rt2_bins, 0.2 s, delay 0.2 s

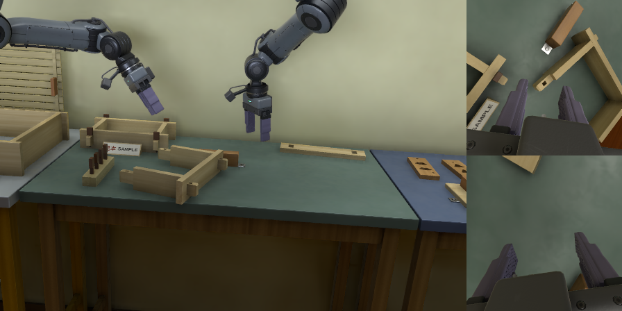R 404 -342 76, 11 -9 -99, -82 -57 -4, 76. L 290 -44 154, -2 -56 -83, -85 -42 31, 42. Base. Camera -1070 -367 484, 95 6 -31, 9 -99 6

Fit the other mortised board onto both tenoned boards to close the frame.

0 142 106 126 129 126 98 48 128 128 129 128 128 128 142 128 128 128
